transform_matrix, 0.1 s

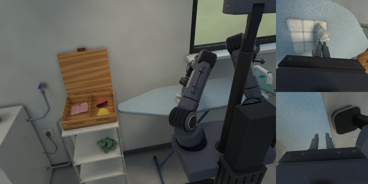R 389 -369 1041, 0 9 -100, -97 25 2, 22. L 485 19 945, -4 37 -93, -12 92 37, 2. Base. Camera -654 527 1745, 84 -13 -53, -20 -98 -7
right matrix: -0.251 -0.968 0.002 0.389 -0.964 0.250 0.091 -0.369 -0.088 0.020 -0.996 1.041; gripper: 0.022
left matrix: -0.992 -0.115 -0.043 0.485 -0.123 0.921 0.370 0.019 -0.003 0.372 -0.928 0.945; gripper: 0.002
base: 0.000 0.000 0.000

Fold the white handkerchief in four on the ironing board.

right matrix: -0.251 -0.968 0.003 0.389 -0.964 0.250 0.090 -0.369 -0.088 0.020 -0.996 1.041
left matrix: -0.993 -0.110 -0.032 0.483 -0.114 0.952 0.282 0.039 -0.001 0.284 -0.959 0.953; gripper: 0.000
